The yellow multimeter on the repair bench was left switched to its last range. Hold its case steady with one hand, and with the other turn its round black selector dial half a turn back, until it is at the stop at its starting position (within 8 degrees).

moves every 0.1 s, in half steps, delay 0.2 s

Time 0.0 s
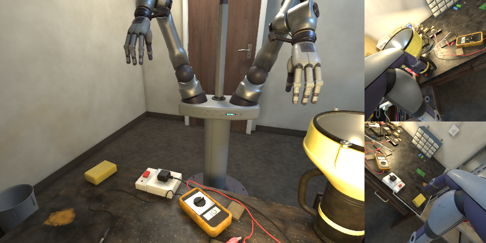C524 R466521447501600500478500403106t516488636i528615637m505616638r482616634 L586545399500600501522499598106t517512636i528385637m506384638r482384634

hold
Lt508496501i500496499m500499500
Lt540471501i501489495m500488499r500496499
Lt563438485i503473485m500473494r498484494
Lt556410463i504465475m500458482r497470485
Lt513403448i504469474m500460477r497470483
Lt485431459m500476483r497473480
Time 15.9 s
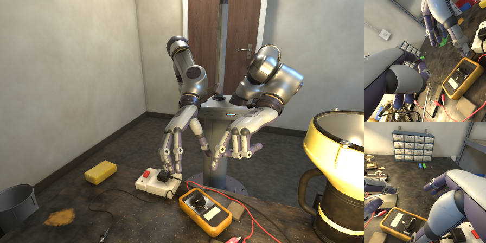C524 R508576360527586457426490433106t517488636i528615637m506615638r482616634 L534575350490593464586526544000t536414604i529376633m506473584r489475577

done
